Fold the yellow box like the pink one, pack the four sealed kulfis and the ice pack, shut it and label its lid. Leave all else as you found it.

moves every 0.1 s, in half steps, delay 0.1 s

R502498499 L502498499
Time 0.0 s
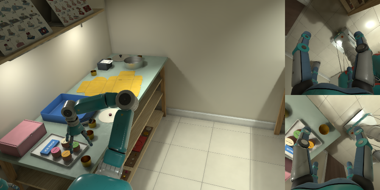C531 R394720495499600500469500405126t500427623i572500623m500572623r428500623e466658490 L337719407500600500531500595126t500573623i573500623m500427623r427500623e330684337

B500500498
B499500494
B498500487
B498500479
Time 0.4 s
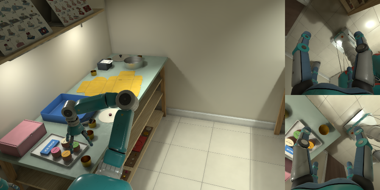C531 R395720495499600500468500405126t500427623i572500623m500572623r428500623e467658489 L338719407500600500532500595126t500573623i573500623m500427623r427500623e330684337

R504496500 B497499472
L501496502 B496498467
R503498501 B495497461
L503498501 B494496455
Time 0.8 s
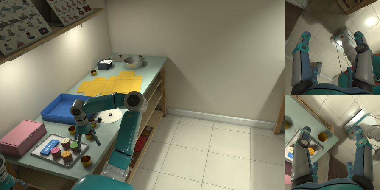C531 R407720497499600500461500408126t500427623i572500623m500572623r428500623e476658485 L343719413500600500539500592126t500573623i573500623m500427623r427500623e329684343

B493495449
B492494442
L501498502 B492493435
R503498501 B492491428
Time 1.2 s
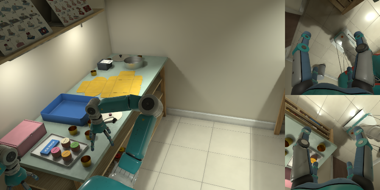C531 R427720496499600500449500414126t500427623i572500623m500572623r428500623e493658476 L352719423500600500551500586126t500573623i573500623m500427623r427500623e329684354

R503498501 B491490423
B491488418
B491486411
L501498502 B491485406
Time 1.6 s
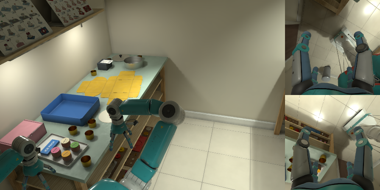C531 R455720492499600500434500425126t500427623i572500623m500572623r428500623e515658460 L367719433500600500566500575126t500573623i573500623m500427623r427500623e332684370

B491483401
R502496499 B492481395
R503498501500502500500 L503498501500502500500 B493479393
B493477394
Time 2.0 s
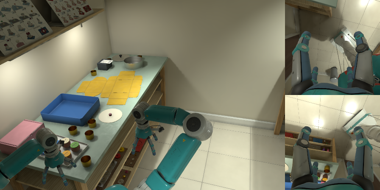C531 R487720480499600501418500443126t500427623i572500623m500572623r428500623e538658435 L388719443500600500582500557126t500573623i573500623m500427623r427500623e339684389

B493475397
B492472398
B492470398
B491468398
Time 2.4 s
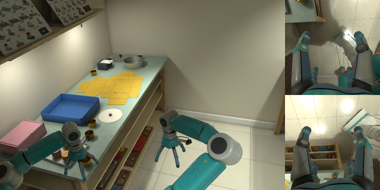C531 R516720461500600501406500465126t500427623i572500623m500572623r428500623e554658404 L411719450500600500594500535126t500573623i573500623m500427623r427500623e350684409

B491466398
B491464402
B491462401
B492459408
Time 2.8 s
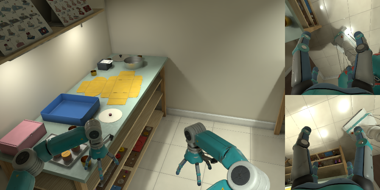C531 R539720434500600501400500490126t500427623i572500623m500572623r428500623e562658371 L435719450500600500600500510126t500573623i573500623m500427623r427500623e366684426

B492456418
B492454426
B492451435
B491450431
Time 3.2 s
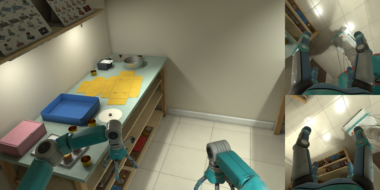C531 R553720410500600501401500511126t500427623i572500623m500572623r428500623e562658341 L455719447500600500599500489126t500573623i573500623m500427623r427500623e384684439

R502498499 B492448435
B492445447
B492444453
R500498500500498500500 L498498501500498500500 B492442464
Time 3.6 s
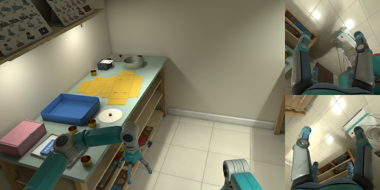C531 R561720387500600501404500529126t500427623i572500623m500572623r428500623e557658317 L472719442500600500596500471126t500573623i573500623m500427623r427500623e400684447

R498496501 B492441463
L499496498 B493440464
B494438472
R501500502 B495437484
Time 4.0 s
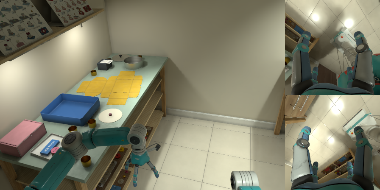C531 R564720375500600501407500537126t500427623i572500623m500572623r428500623e553658305 L479719438500600500593500463126t500573623i573500623m500427623r427500623e409684449

B496437488
hold
B500437487
B505437487
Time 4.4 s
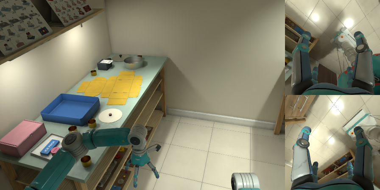C531 R563720374500600501407500538126t500427623i572500623m500572623r428500623e552658303 L479719437500600500593500462126t500573623i573500623m500427623r427500623e409684449

R502498499 B511436503
R502500506 L500500504 B516436521
L496500505 B518436522
R499496498 B521436522
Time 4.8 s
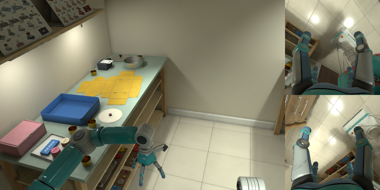C531 R566720372500600501410500543126t500427623i572500623m500572623r428500623e551658299 L486719439500600500590500457126t500573623i573500623m500427623r427500623e417684453

B525437523
B530437523
B534438523
B537438523
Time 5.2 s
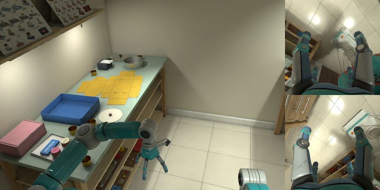C531 R571720380500600501410500543126t500427623i572500623m500572623r428500623e555658308 L490719447500600500590500457126t500573623i573500623m500427623r427500623e420684462

L499496498 B540439523
B543440523
B547440523
B550441523
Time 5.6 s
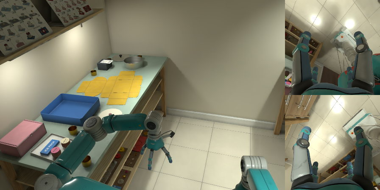C531 R577720394500600501410500543126t500427623i572500623m500572623r428500623e561658321 L496719461500600500590500457126t500573623i573500623m500427623r427500623e427684475

B552442523
B555443523
B557444523
B559445523
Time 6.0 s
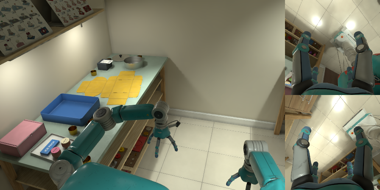C531 R586720413500600501410500543126t500427623i572500623m500572623r428500623e570658339 L505719480500600500590500457126t500573623i573500623m500427623r427500623e435684493

B562446523
B565447523
B567448522
R498498501 B568449522
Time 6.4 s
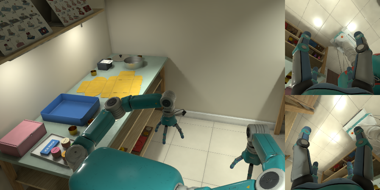C531 R597720435500600501410500543126t500427623i572500623m500572623r428500623e580658361 L516719503500600500590500457126t500573623i573500623m500427623r427500623e446684515

B570450523
B572451523
B573452523
B575454523
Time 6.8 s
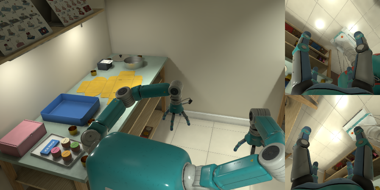C531 R609720461500600501410500543126t500427623i572500623m500572623r428500623e592658387 L528719528500600500590500457126t500573623i573500623m500427623r427500623e458684541

B576455523
B577456523
B578457523
B579459523
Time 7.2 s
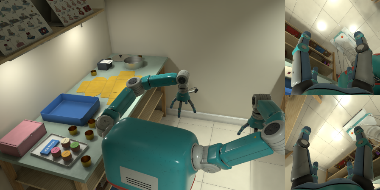C531 R622720489500600501410500543126t500427623i572500623m500572623r428500623e605658415 L542719556500600500590500457126t500573623i573500623m500427623r427500623e471684569

B580460523
L497498499 B581461523
B581463522
B581464522
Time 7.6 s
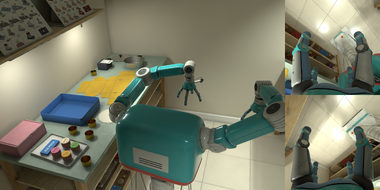C531 R636720519500600501410500543126t500427623i572500623m500572623r428500623e620658444 L556719586500600500590500457126t500573623i573500623m500427623r427500623e485684599

B581465523
B581467523
B581468523
B580469523
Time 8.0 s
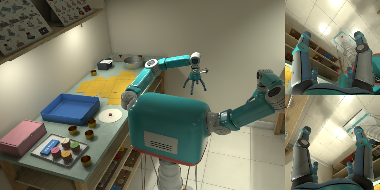C531 R651720549500600501410500543126t500427623i572500623m500572623r428500623e634658474 L570719617500600500590500457126t500573623i573500623m500427623r427500623e500684629

B580471523
B580472523
B579473523
B577474523
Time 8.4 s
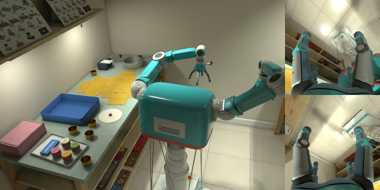C531 R665720579500600501410500543126t500427623i572500623m500572623r428500623e648658505 L584719647500600500590500457126t500573623i573500623m500427623r427500623e514684659

B576476523
B575477523
B574478523
B572479523
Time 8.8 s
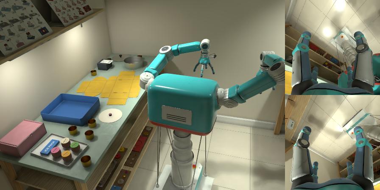C531 R679720608500600501410500543126t500427623i572500623m500572623r428500623e662658533 L598719675500600500590500457126t500573623i573500623m500427623r427500623e528684688

B570480523
B569482523
B567483523
R498498501 B565484523
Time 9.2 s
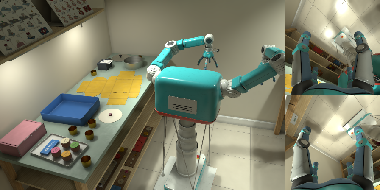C531 R691720634500600501410500543126t500427623i572500623m500572623r428500623e675658560 L611719702500600500590500457126t500573623i573500623m500427623r427500623e540684715

B562485523
B560486523
B558487523
B555487523
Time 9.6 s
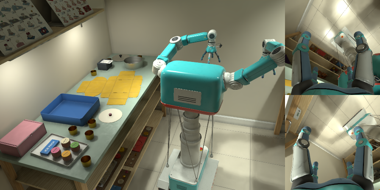C531 R702720658500600501410500543126t500427623i572500623m500572623r428500623e686658584 L622719725500600500590500457126t500573623i573500623m500427623r427500623e552684738

B552488523
B550489523
B548490523
R499498498 B544491522
